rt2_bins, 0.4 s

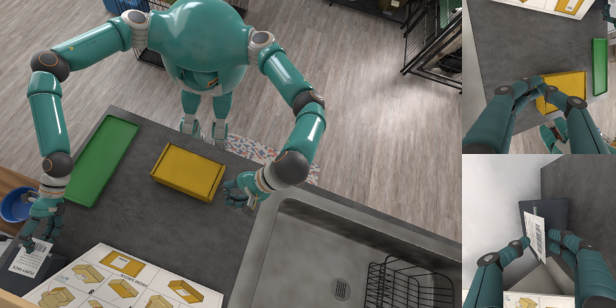R 841 -325 79, 89 -13 -43, -43 7 -90, 28, tips 0 -23 145, 12 22 146, -12 22 147. L 655 189 178, 15 -47 -87, -35 -85 40, 0, tips 0 5 144, 12 -3 146, -12 -3 146. Base. Camera 804 162 829, -40 2 -92, -13 99 8

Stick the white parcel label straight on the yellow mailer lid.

0 128 128 128 128 128 128 228 128 135 129 128 121 128 128 121 128 128 128 128 128 128 128 255 128 128 128 128 128 128 128 128 128 128 128 128
